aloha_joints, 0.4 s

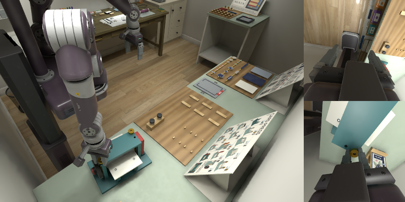R joints 121 14 46 119 -82 0 -73, -64 -395 1006, -1 -1 -100, 55 -83 1, 25. L joints -33 13 43 73 0 51 33, 411 -41 1148, 0 0 -100, 0 -100 0, 94. Torso joints 874. Base. Camera -198 -769 1679, 53 49 -69, 71 -70 5
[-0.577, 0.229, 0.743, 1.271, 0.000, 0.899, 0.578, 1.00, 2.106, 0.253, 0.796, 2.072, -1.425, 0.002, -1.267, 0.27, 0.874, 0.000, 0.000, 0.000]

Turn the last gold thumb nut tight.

[-0.578, 0.235, 0.741, 1.266, -0.001, 0.901, 0.578, 1.00, 2.101, 0.280, 0.759, 2.094, -0.996, -0.005, -0.846, 0.00, 0.874, 0.000, 0.000, 0.000]
